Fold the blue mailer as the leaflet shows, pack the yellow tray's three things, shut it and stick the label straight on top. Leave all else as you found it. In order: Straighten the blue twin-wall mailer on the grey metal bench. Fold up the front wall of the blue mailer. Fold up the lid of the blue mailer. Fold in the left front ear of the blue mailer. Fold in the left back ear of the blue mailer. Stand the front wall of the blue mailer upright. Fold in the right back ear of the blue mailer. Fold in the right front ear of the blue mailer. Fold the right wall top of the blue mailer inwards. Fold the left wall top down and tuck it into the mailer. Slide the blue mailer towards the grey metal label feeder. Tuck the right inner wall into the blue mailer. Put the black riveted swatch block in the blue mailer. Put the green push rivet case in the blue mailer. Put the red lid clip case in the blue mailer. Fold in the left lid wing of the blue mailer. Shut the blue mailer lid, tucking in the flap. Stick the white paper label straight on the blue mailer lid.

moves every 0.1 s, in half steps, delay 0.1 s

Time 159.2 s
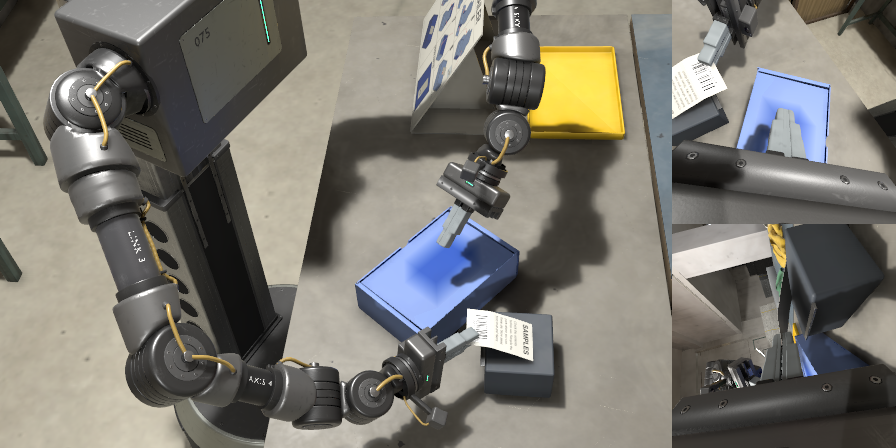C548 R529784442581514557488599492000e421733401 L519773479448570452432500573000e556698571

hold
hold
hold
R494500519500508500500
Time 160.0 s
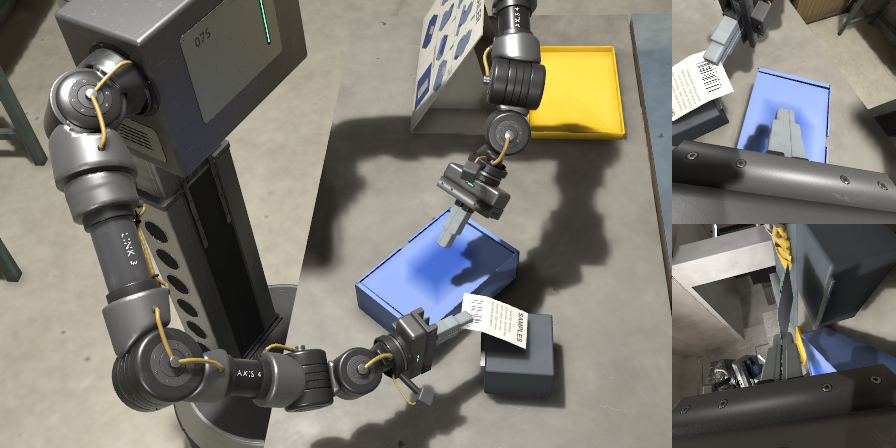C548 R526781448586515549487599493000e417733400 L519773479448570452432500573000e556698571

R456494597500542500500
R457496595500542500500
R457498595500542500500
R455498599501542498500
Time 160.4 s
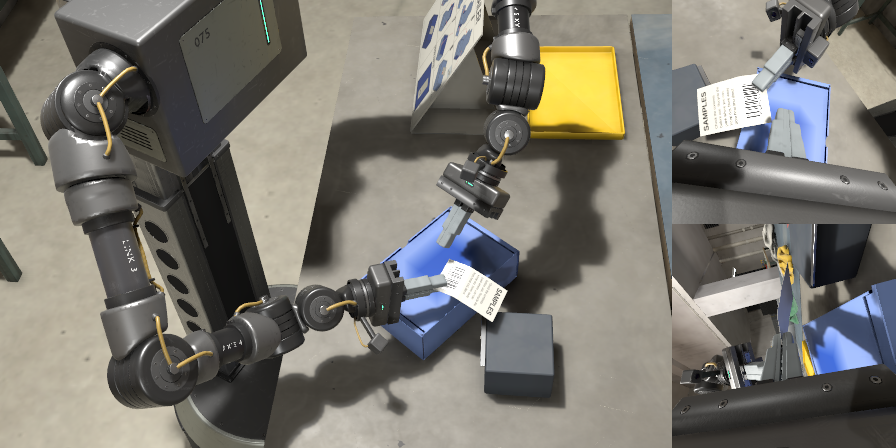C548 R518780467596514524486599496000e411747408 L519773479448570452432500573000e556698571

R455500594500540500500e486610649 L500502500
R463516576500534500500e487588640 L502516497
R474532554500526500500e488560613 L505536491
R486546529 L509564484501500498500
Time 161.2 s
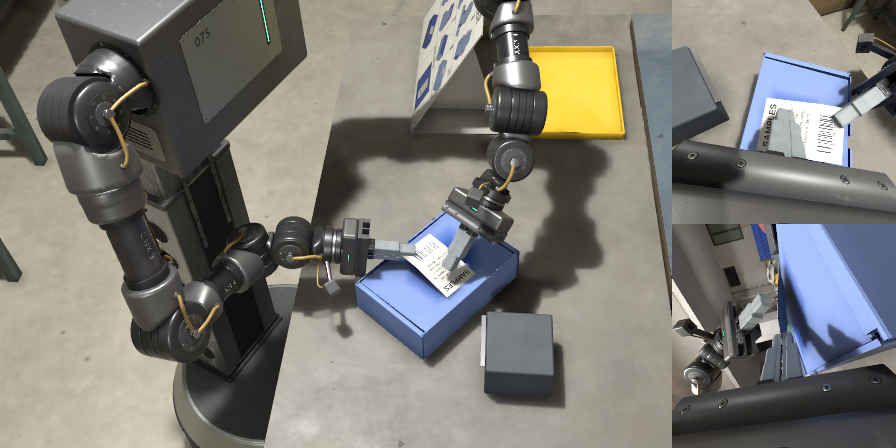C548 R507789489599514493486599501000e406771443 L521788476448571452432500574000e553706565

R498506503500500500513 L500528500
R500494500 L500514500
R500490500
hold
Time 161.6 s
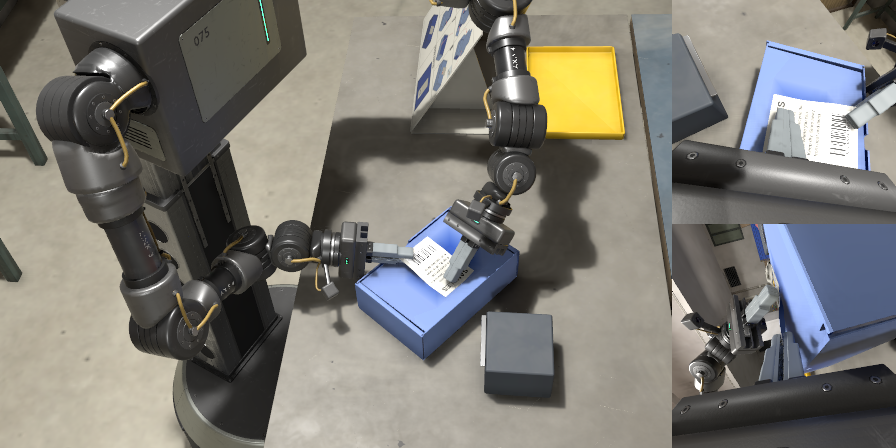C548 R506791490599514493486599501010e405772444 L522793476448571452432500574000e552710563

R501496498
hold
hold
hold
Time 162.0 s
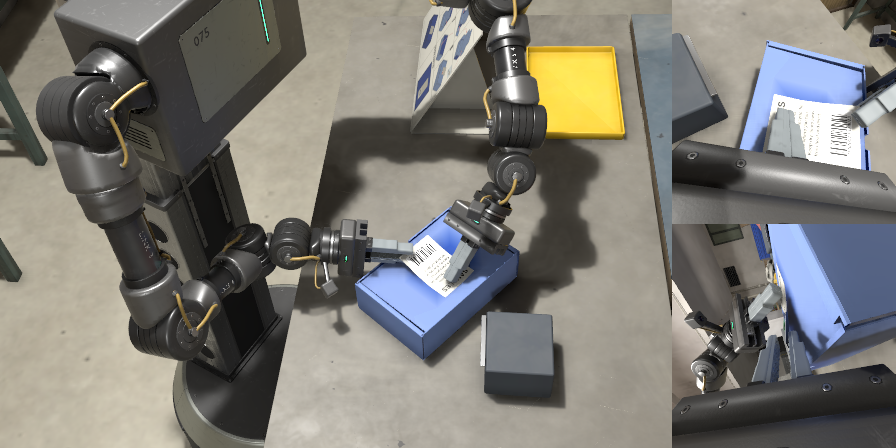C548 R506790490599514493486599501013e405772444 L522793476448570452432500574000e552710563

hold
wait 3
R502502497
hold
hold
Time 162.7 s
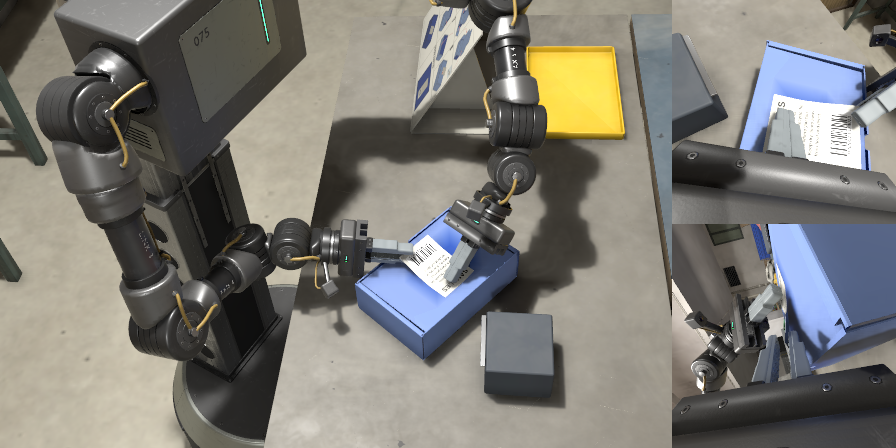C548 R506790490599514493486599501013e405772444 L522793476448570452432500574000e552710563

hold
R481498501
R461494500
R436488495e455500486
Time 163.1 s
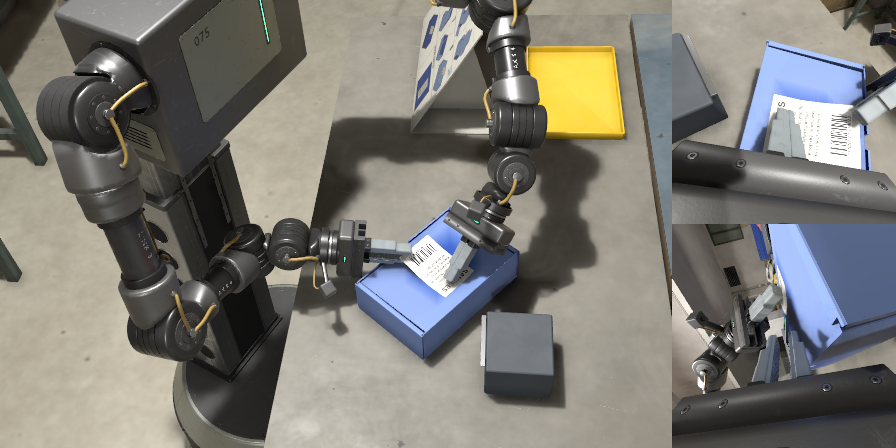C548 R504790490599514493486599501013e404772444 L522793476448570452432500574000e552710563

R423480486e443496479 L500508500503500499528
R410476476e412494480 L496494502
R406474471500502500537e402488478 L490478510
R405472469 L469472533
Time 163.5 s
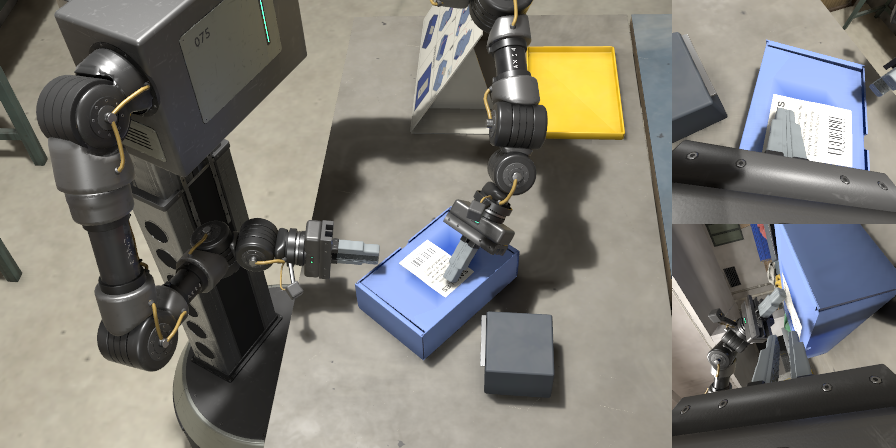C548 R489786487599515493485599501013e393771440 L521792476448571453432500574006e552710563

R405468469e404472470 L454478552
R406468462e397464466 L452504555
R414468457 L464520539
R432472458 L480530519
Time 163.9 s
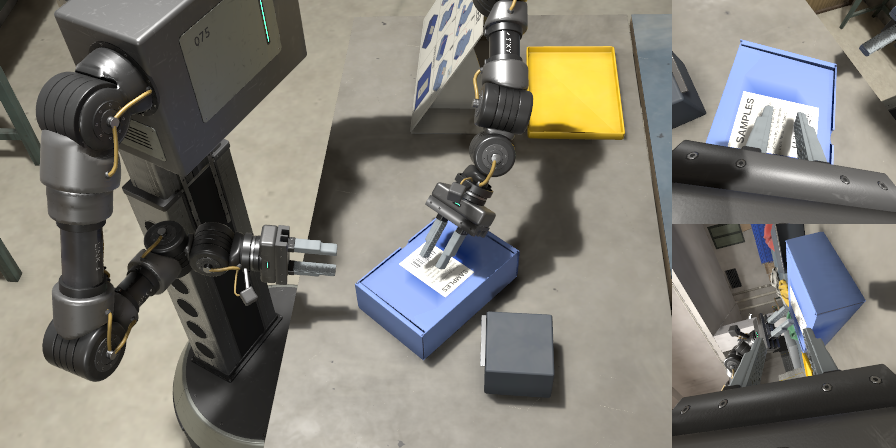C548 R470780480599515492485599501050e373766435 L514790484448571452432500574028e554708571

R451478465 L492528507
R474488481 L500518500
hold
hold
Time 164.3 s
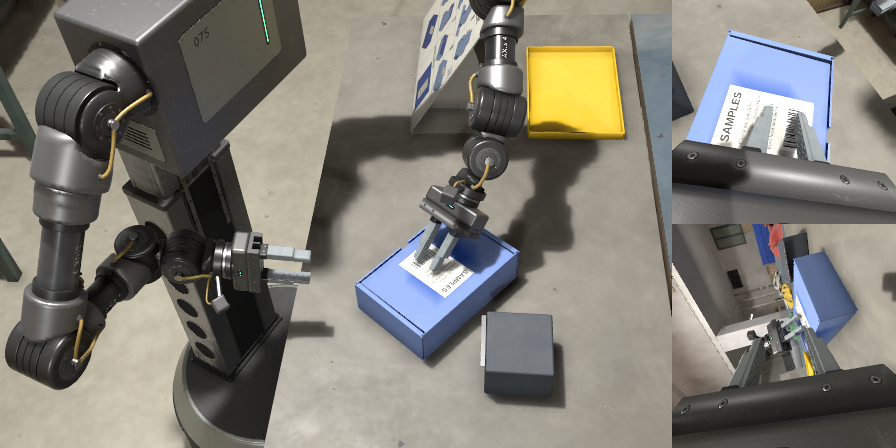C548 R462776474599515492486599501050e363759428 L512793486448571452432501574028e553711573

hold
hold
L510492510
L520472521
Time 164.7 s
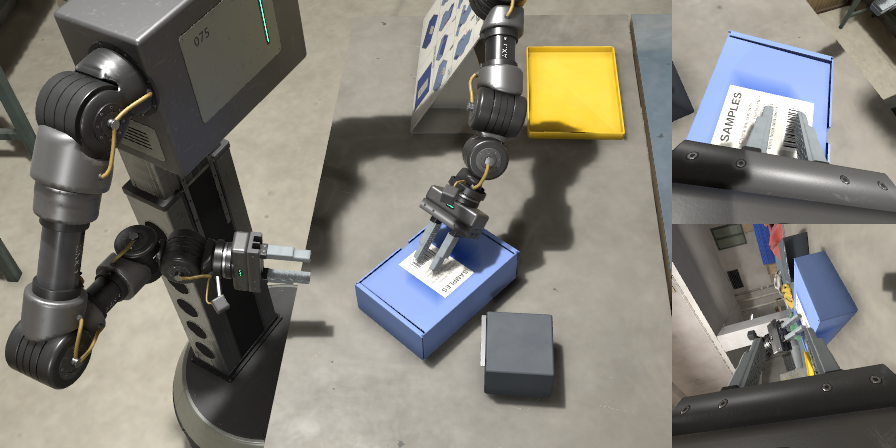C548 R462776475599514492486599501050e363759428 L512793486448570452432501574028e553711573

L535444532
L547428543
L557426553
L565434563500500500522
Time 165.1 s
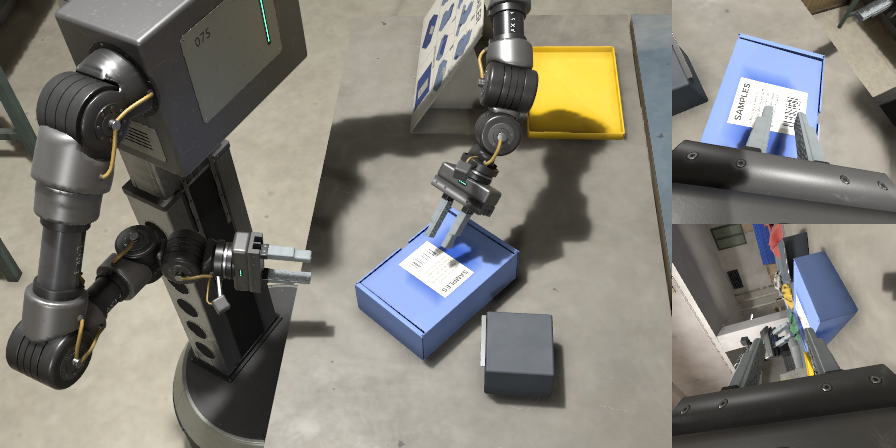C548 R462777474599514492486599501050e363760428 L519783492448571452432500574028e556704580

L571442566
L572450564e504450562
R500500500 L560460553e501458547
L543472541e499470534
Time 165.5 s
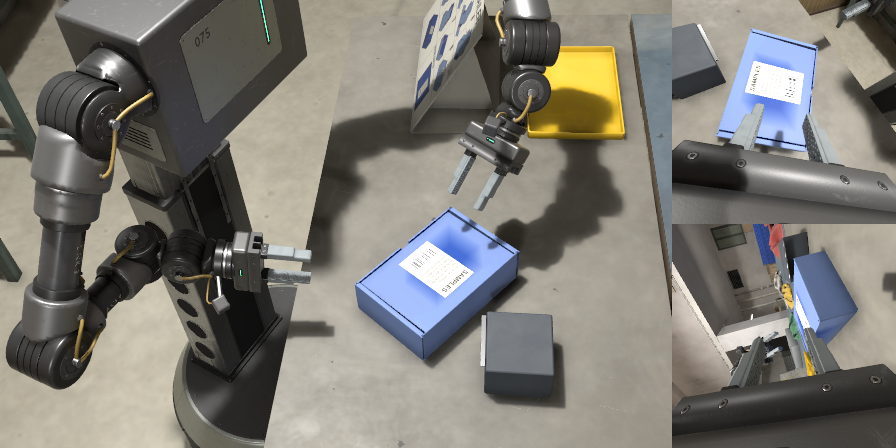C548 R462777475599514492486599501050e363760428 L532772505448571452432500573050e558694594

L524484523
hold
hold
hold
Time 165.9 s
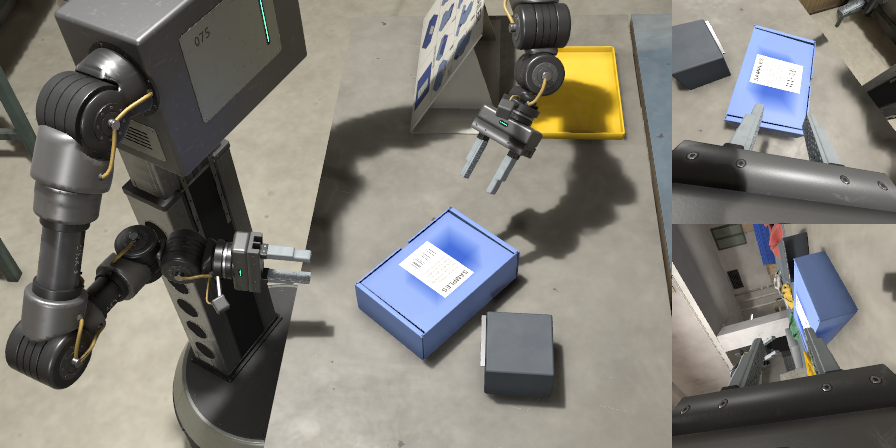C548 R462776474599514492486599501050e363759428 L537769509448571452432500573050e557690598

hold
hold
hold
hold
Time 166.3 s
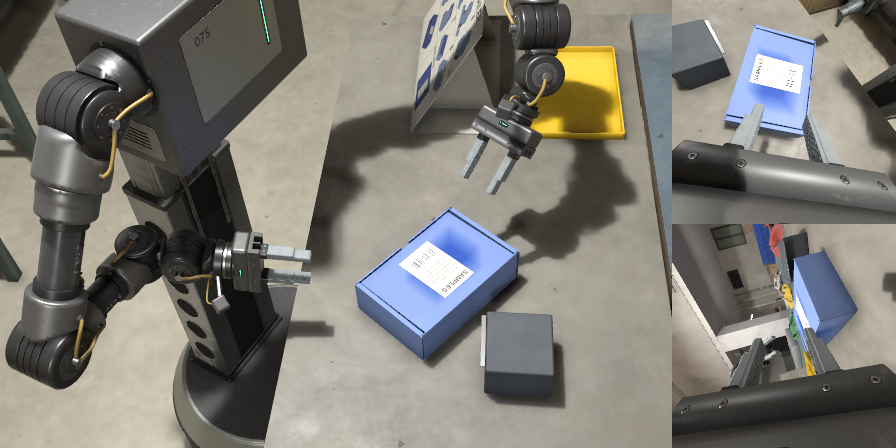C548 R462776474599514492486599501050e363759428 L537769509448571452432500574050e557690598

hold
hold
hold
hold
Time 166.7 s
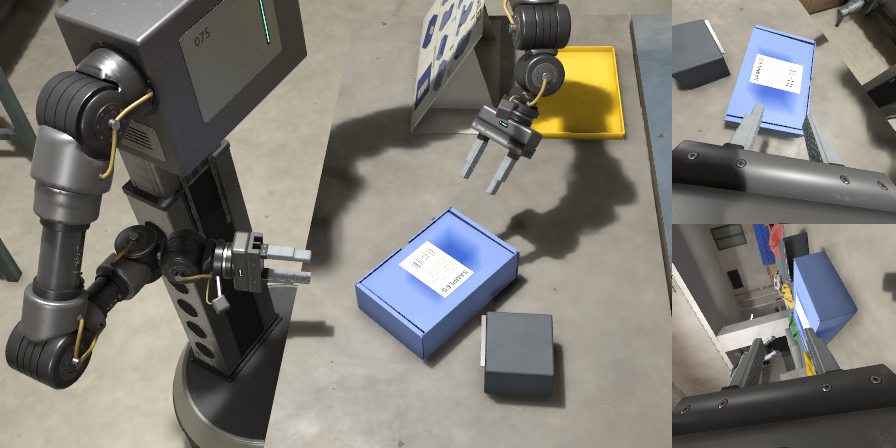C548 R462777474599514492486599501050e363759428 L537769509448571452432500574050e557690598

done
